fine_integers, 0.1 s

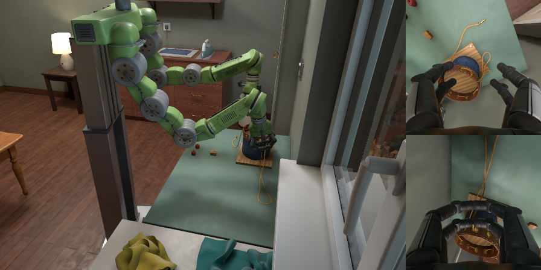R 617 -157 945, 25 20 -95, -96 -2 -26, 0, tips 19 -4 130, 18 5 131, -18 6 130, -18 -9 130. L 586 100 998, 1 -15 -99, 75 66 -9, 80, tips 19 51 147, 18 -44 147, -18 -42 146, -18 43 147. Base. Camera 381 -1290 1638, -2 87 -49, 100 3 0
61683,-15738,94479,-20359,19435,-646,0,1859,-416,13044,1842,505,13052,-1842,639,13022,-1842,-859,13030,58591,10016,99786,12563,28002,-2017,7952,1860,5124,14673,1842,-4428,14700,-1842,-4208,14645,-1842,4287,14677,0,0,0

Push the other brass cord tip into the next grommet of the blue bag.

61692,-14957,93678,-20345,19437,-662,0,1855,1383,11551,1842,-2291,10655,-1842,-1964,10827,-1842,1825,10822,59673,4549,100012,16225,25431,-2484,6187,1860,4224,14673,1842,-3328,14700,-1842,-3008,14645,-1842,3087,14677,1,-7,-3
